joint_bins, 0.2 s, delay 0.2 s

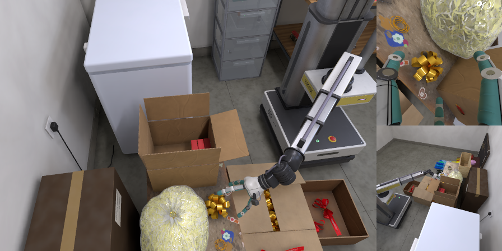R joints 45 166 163 -41 -55 117, 601 -736 132, 3 -79 -62, -86 -34 39, 142, tips 0 -82 147, 71 41 147, -71 41 147. Torso joints 224. Camera 1000 -946 1184, -61 6 -79, 13 99 -3

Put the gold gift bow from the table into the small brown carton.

128 128 128 127 128 129 255 128 128 128 128 128 128 128 128 128 112
